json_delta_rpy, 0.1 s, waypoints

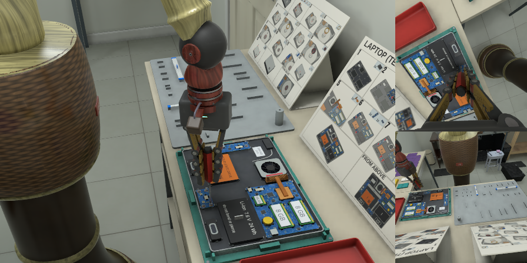R 453 -309 962, 1 -1 -100, -95 30 -1, 16. Camera 384 -1005 1539, 6 82 -56, 99 -10 -5

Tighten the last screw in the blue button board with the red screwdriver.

{"arm": {"position": {"x": 0.5, "y": -0.4, "z": -3.8}, "rotation": {"roll": 0.4, "pitch": 0.2, "yaw": -0.7}, "grip": 0.00}}
